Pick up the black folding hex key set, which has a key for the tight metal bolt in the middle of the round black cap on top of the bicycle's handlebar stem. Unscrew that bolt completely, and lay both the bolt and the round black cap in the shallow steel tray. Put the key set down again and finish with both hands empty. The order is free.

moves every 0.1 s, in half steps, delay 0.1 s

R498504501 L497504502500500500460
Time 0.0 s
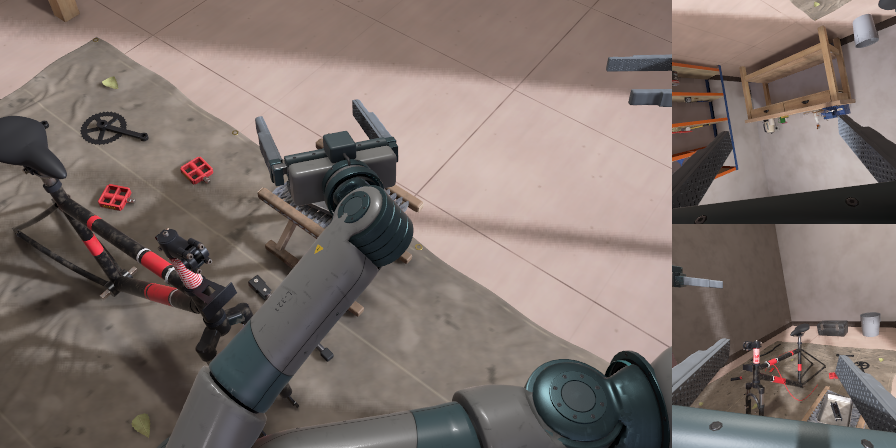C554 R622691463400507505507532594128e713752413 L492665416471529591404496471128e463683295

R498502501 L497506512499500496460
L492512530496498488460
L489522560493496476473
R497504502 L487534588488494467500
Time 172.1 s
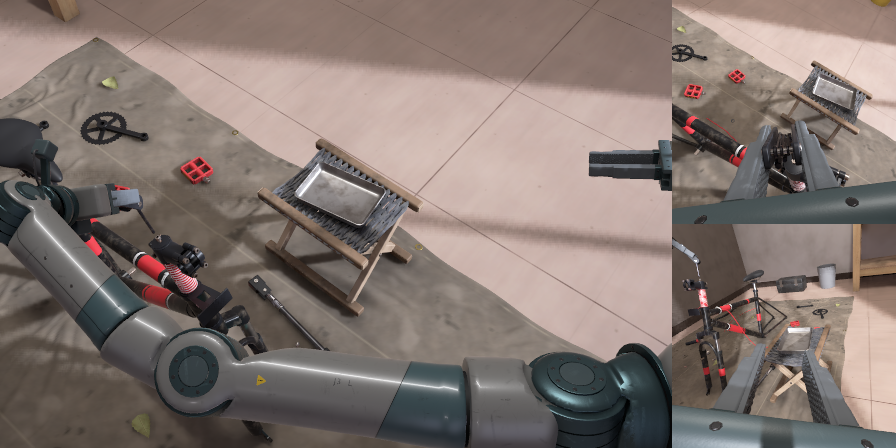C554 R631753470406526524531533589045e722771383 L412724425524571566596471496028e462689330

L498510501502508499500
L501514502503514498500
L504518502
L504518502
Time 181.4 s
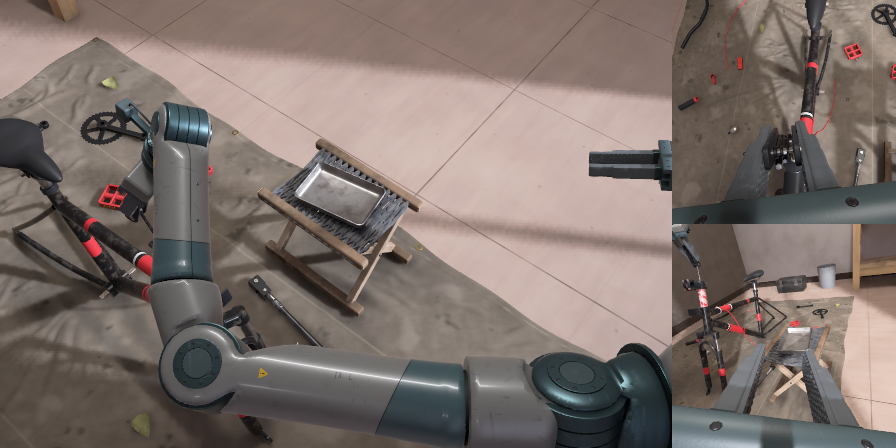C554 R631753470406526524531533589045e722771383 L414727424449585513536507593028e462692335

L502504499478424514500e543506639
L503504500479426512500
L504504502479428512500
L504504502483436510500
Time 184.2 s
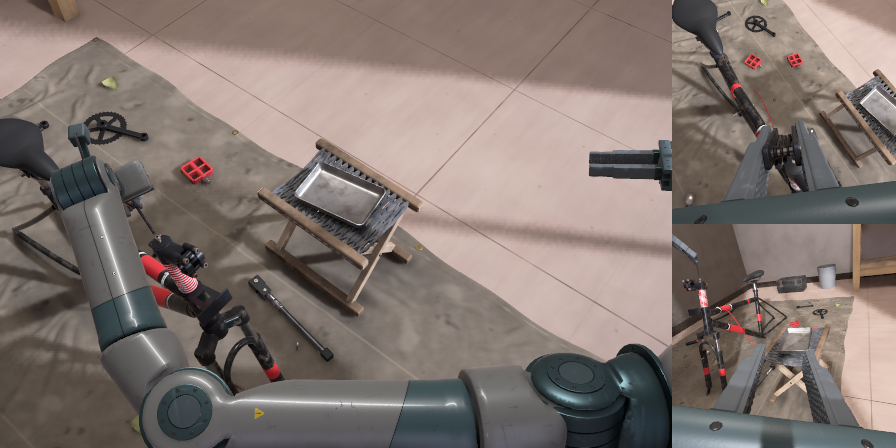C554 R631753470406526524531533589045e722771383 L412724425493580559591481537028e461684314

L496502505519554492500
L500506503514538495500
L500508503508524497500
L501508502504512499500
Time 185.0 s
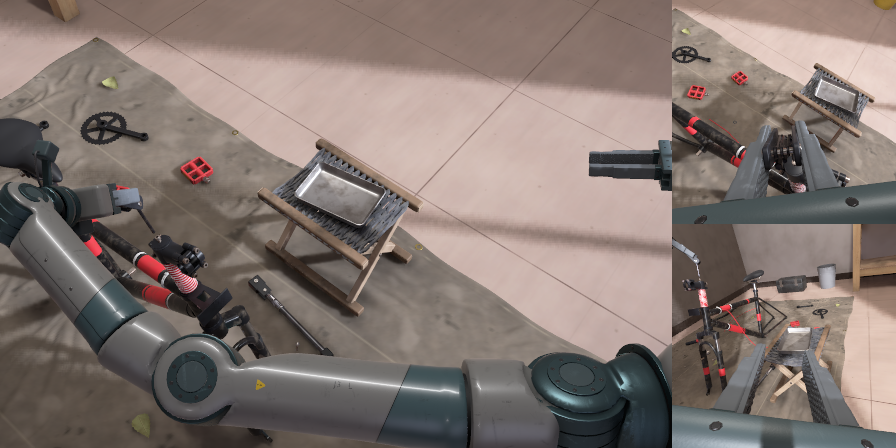C554 R631753470406526524531533589045e722771383 L412724425522571567596472498028e461689328

hold
L498510501500510497500
L501514502502518496500
L502518503502518496500
L504520502
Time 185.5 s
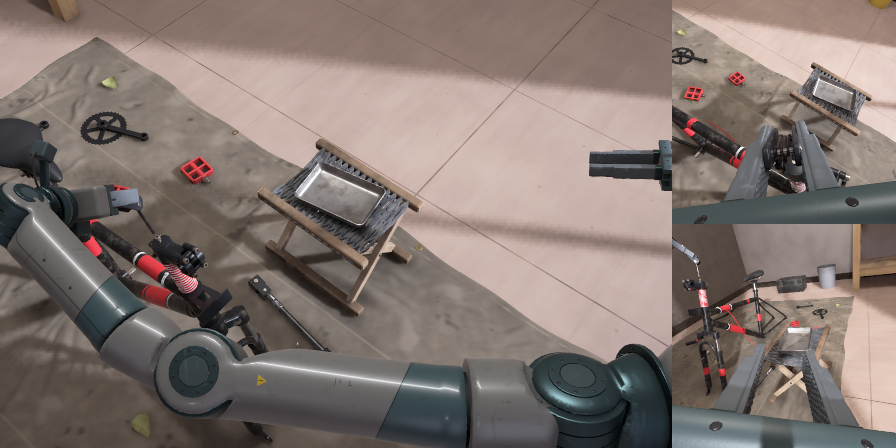C554 R631753470406526524531533589045e722771383 L412724425525570567596471494028e462689331

L503516500
L502514499
L502512499
L500514500
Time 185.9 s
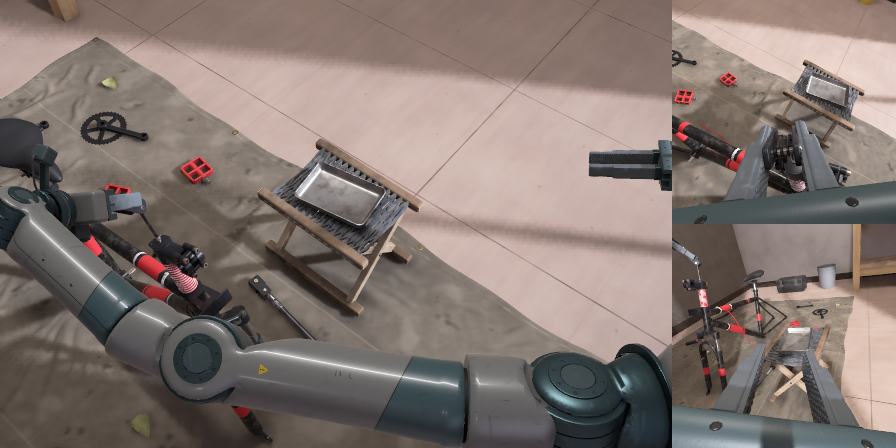C554 R631753470406526523531533589045e722771383 L413726425529570565595471489028e462690335

hold
hold
hold
L497506500497488502500
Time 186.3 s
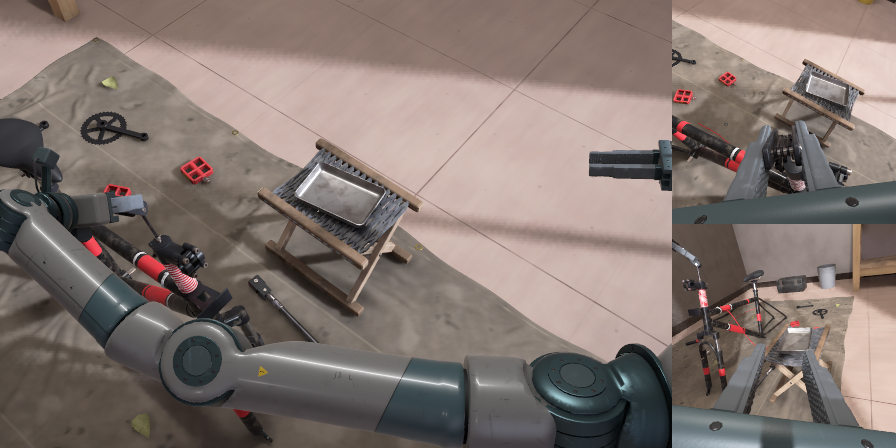C554 R631753470406526524531533589045e722771383 L413727425529570566595471489028e462691334

L496506498492476503500
L495504496486458508500
L498504497483446510500
L499504498479436512500
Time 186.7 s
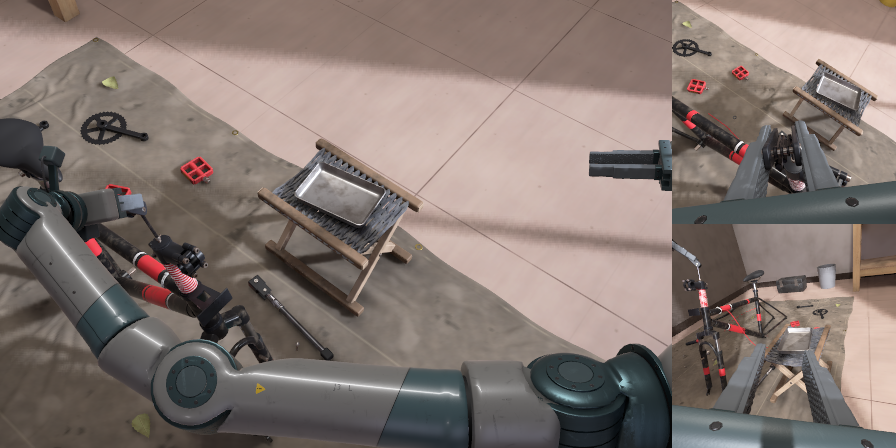C554 R631753470406526523531533589045e722771383 L413727425518573566596472504028e461689326

L499504496478432514500
L500506497478430514500
L500506497478430514500
L500506497479428512500
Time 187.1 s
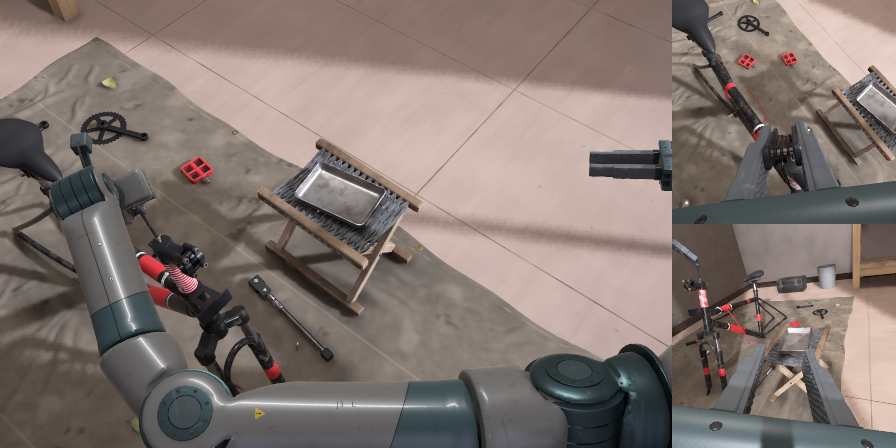C554 R631753470406526524531533589045e722771383 L413727424488581557589483543028e461683313

L499506498479428512500
L499506498478428511500e498528566
L499506498478428511500
L499504498478426511500
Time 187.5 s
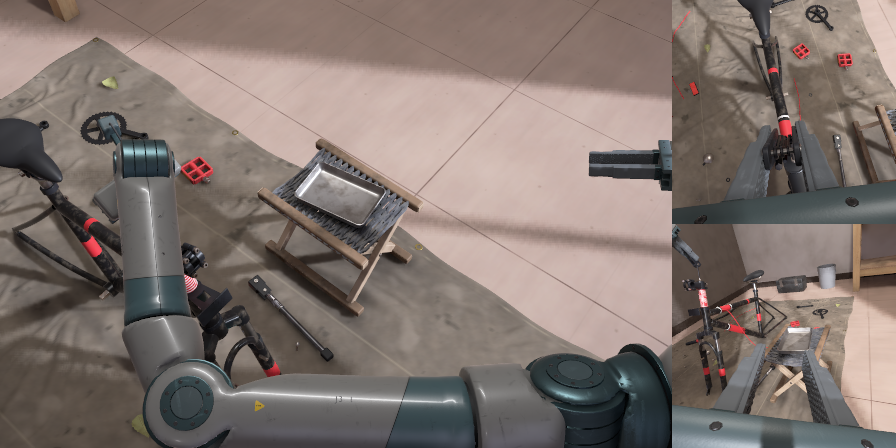C554 R631753470406526523531533589045e722771383 L413727424463585538566495575028e461686317

L500504500477426512500e512532617
L500504500477426512500
L500504500477426512500
L502504499479426512500
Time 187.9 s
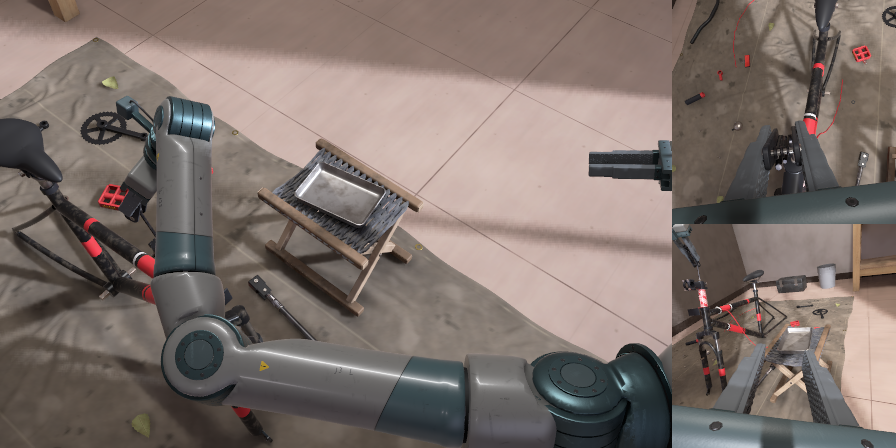C554 R631753470406526524531533589045e722771383 L413727424448585509531509595028e462691335

L502504499479426512500
L503504500479426512500
L504504502478428511500
L505504504481436511500
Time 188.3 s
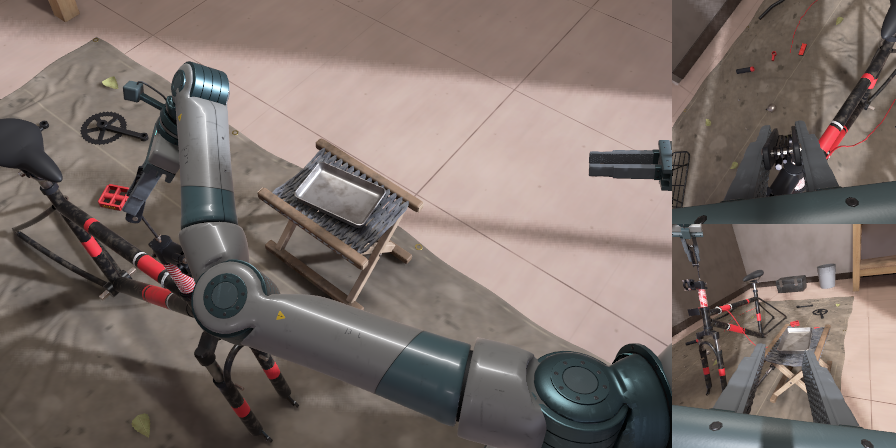C554 R631753470406526524531533589045e722771383 L413727423445580477490521597028e469694357

L507504503484448509500
L504502502490468507500
L501500502
L497494502
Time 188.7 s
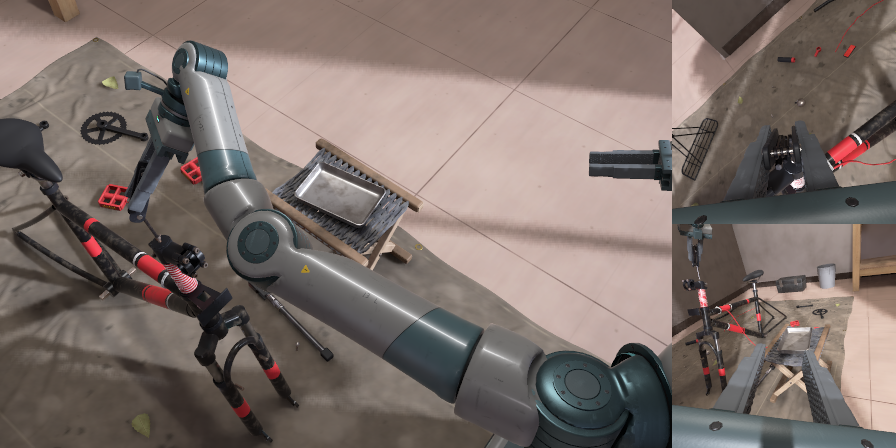C554 R631753470406526524532533589045e722771383 L414726424450575456463527589028e479692376

L493486505502500499500
L492486506505514497500e483488476
L493492505508530494500e462498436
L493498500513550491500e440506393
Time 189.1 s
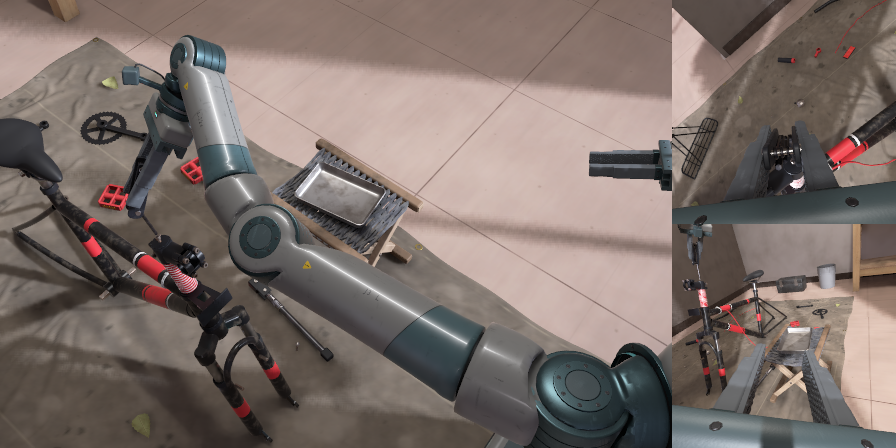C554 R631753470406526524531533589045e722771383 L414724424449576459465526590028e479691377

L494502499516562488500
L496500501521570488500
L497500500521574488500
L497498502522576486500
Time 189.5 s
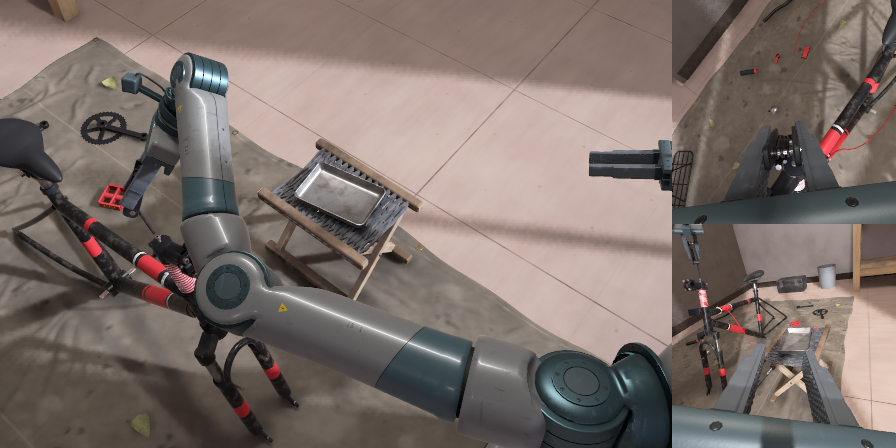C554 R631753470406526523531533589045e722771383 L413724424444581484498519598028e470692359

L497498502521576485500
L495498503522576486500
L495500503522576486500
L497502502524576485500
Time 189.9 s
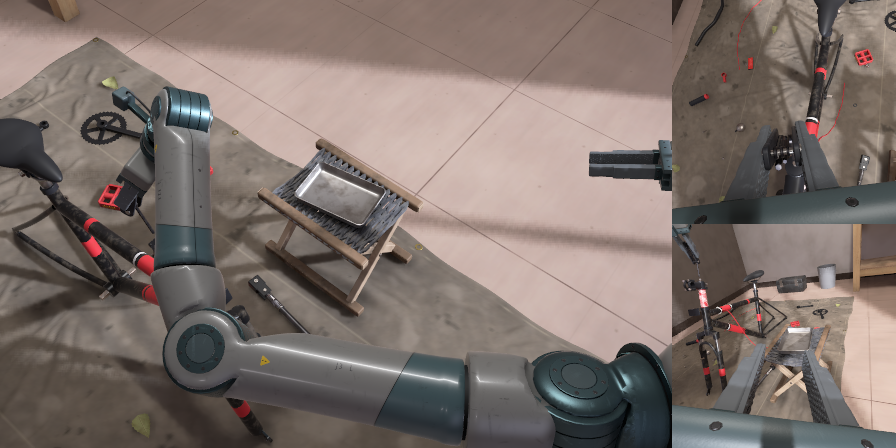C554 R631753470406526523531533589045e722771383 L412723424449585516539507592028e463691337

L497502502524576485500
L498502504524576485500
L495502503525576487500
L495500503525576487500
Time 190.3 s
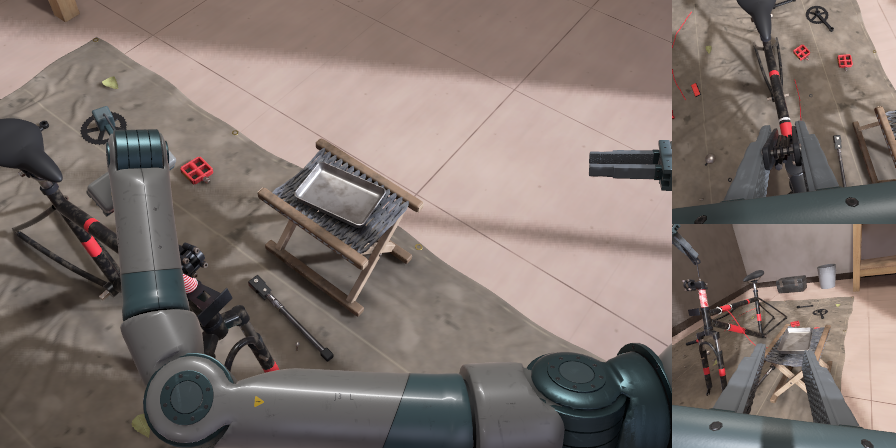C554 R631753470406526523531533589045e722771383 L412723425469585543573492568028e461685319

L492500503525574487500
L493500505527574486500
L493500505525572487500
L493502505523564488500
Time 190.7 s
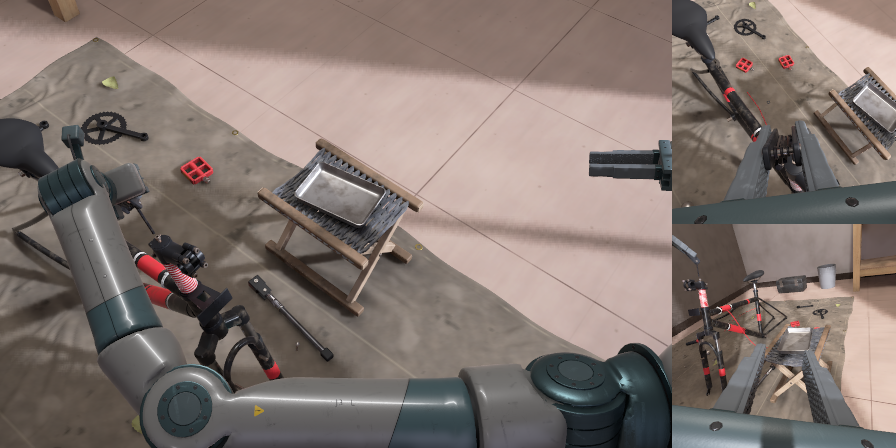C554 R631753470406526524531533589045e722771383 L412723425498579562593479530028e461684315

L496502505519554492500
L498506504513538493500
L502508503508526497500
L501508502
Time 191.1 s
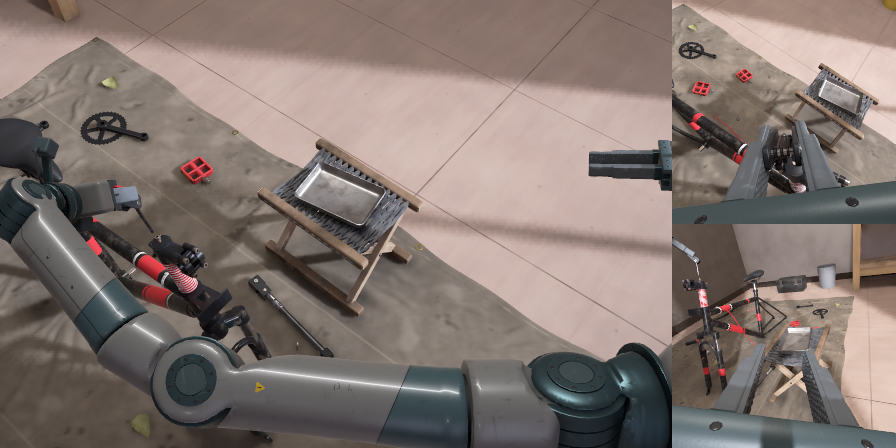C554 R631753470406526524531533589045e722771383 L411723425521572567596472500028e461688327

hold
hold
hold
L500510503503508498500
L501514502505514497500
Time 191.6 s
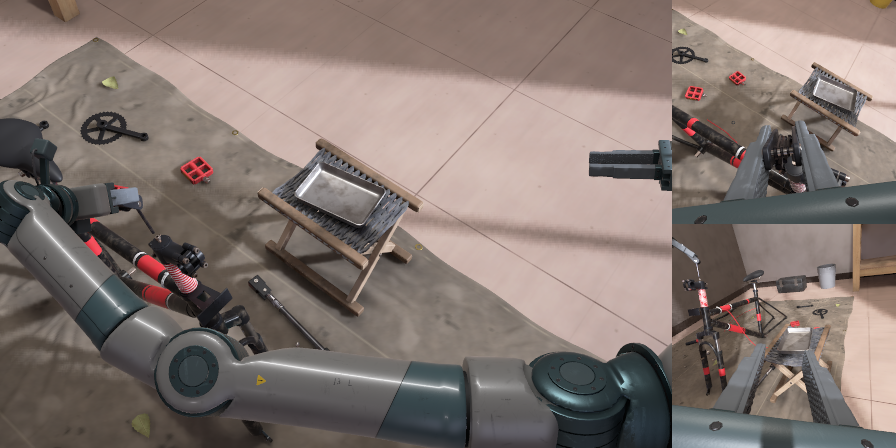C554 R631753470406526524531533589045e722771383 L412723425524571566596472496028e462689330

L504518502
L503518500
L502514499
L500514500
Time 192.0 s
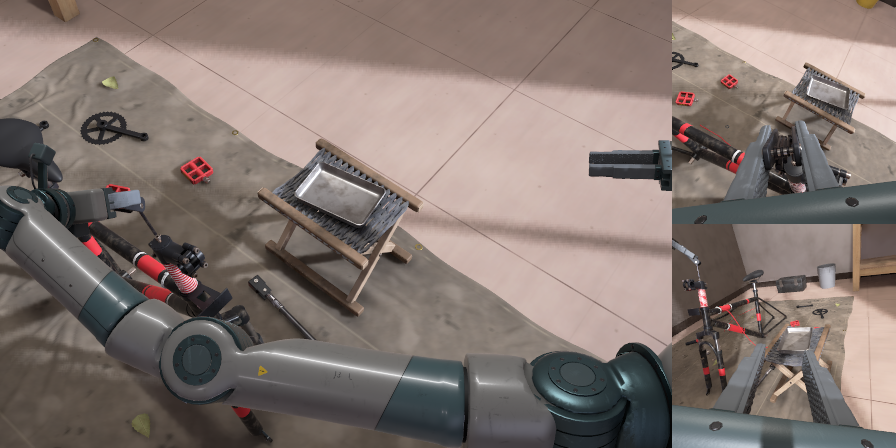C554 R631753470406526524531533589045e722771383 L412725425529569566595470490028e462690334

L500512500
L500512500
L500510500
hold
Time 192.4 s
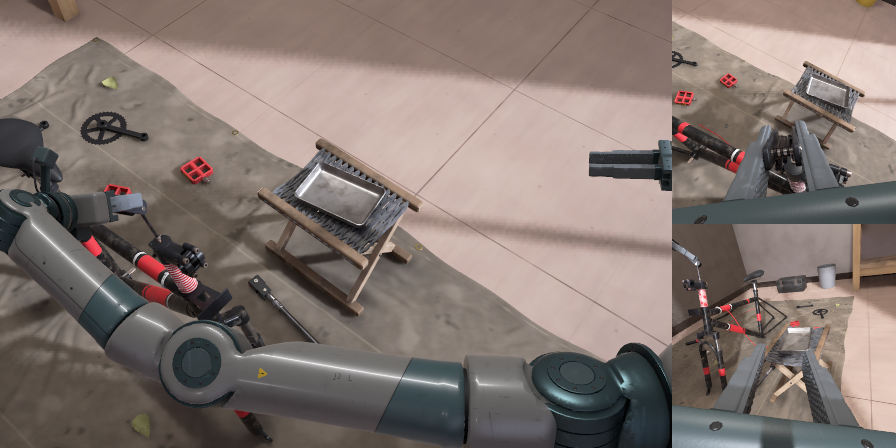C554 R631753470406526524531533589045e722771383 L413727425529569566595471490028e462691333

hold
hold
L494506499497490502500
L494504499492476503500
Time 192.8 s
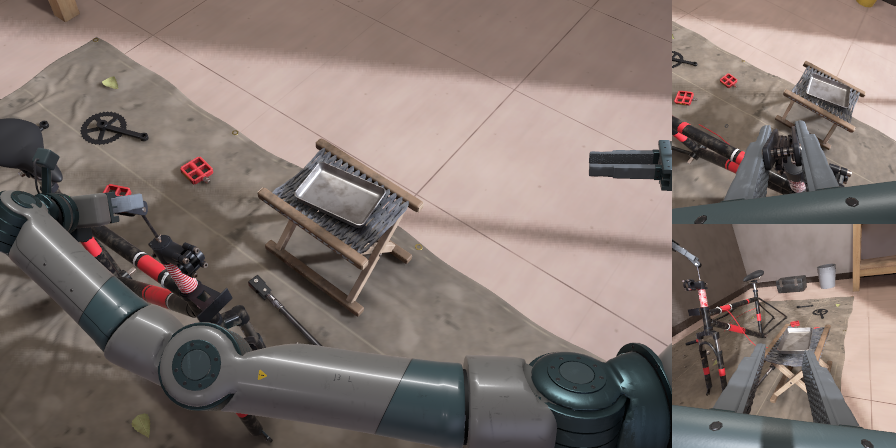C554 R631753470406526524531533589045e722771383 L413727425528569566595471490028e462691333

L495504496486458508500
L498504497483446510500
L499504496480436514500
L500504497478432514500
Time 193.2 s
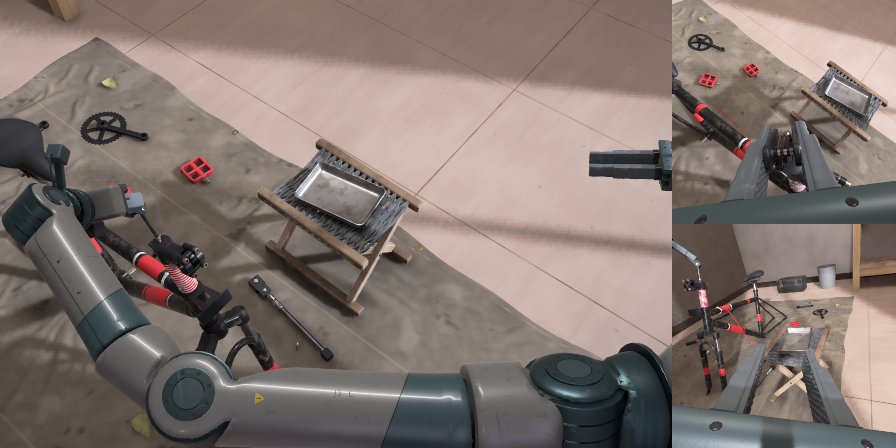C554 R631753470406526524531533589045e722771383 L413727425511575565596474514028e461688321

L500506497478430514500
L500506497477430512500
L499506498477430512500
L499506498478428511500
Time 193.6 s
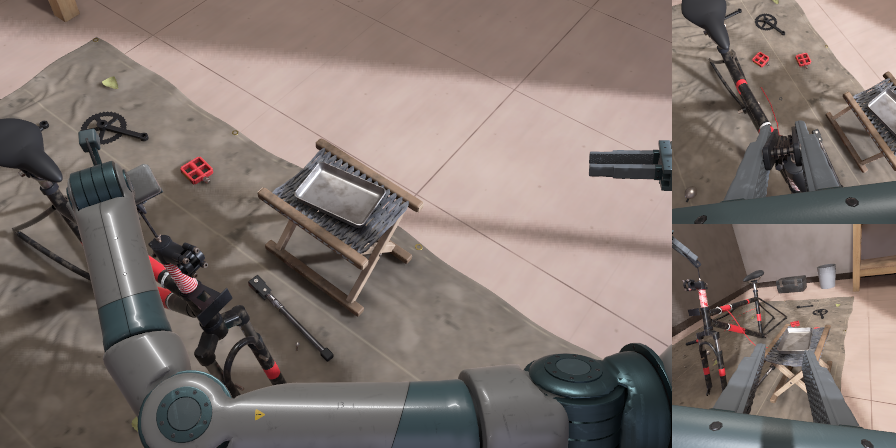C554 R631753470406526523531533589045e722771383 L413727424481582554584486552028e461682312

L497506500478428511500
Re502502499 L499506498479426512500e502538585
L499504498479426512500
L500504500477426512500
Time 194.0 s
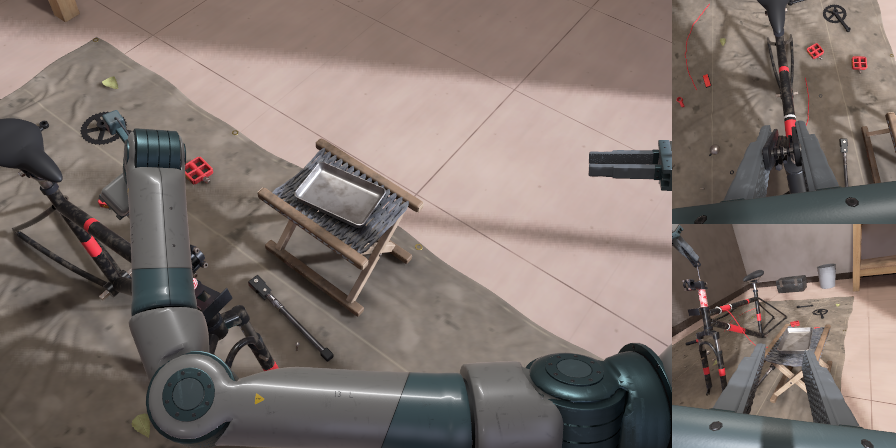C554 R631753470406526524531533589045e722771383 L413727424458585532558498581028e461687321

L500504500477426512500
L502504499477426512500
L502504499478426511500
L502504499478426511500e543506636
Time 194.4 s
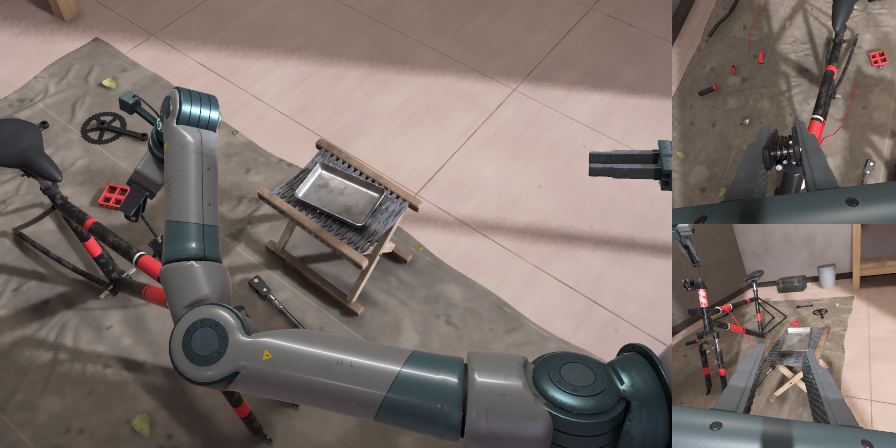C554 R631753470406526524531533589045e722771383 L413727424445584501521512597028e464694341

L503504500478426511500
L506504501479428512500
L507504503483438510500
L505504504486450508500e556476605
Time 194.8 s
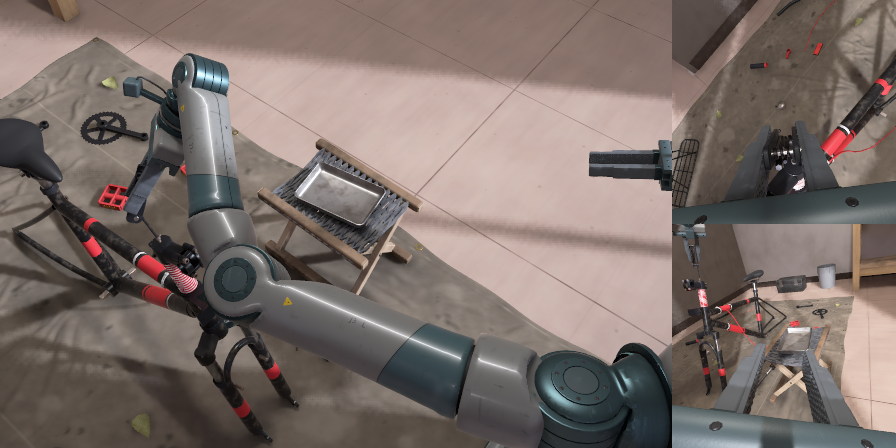C554 R631753470406526524531533589045e722771383 L413726423446579469480523595028e472694363

L502502503491468504500
L500500503
L498494504498494501500
L493486505500500500500
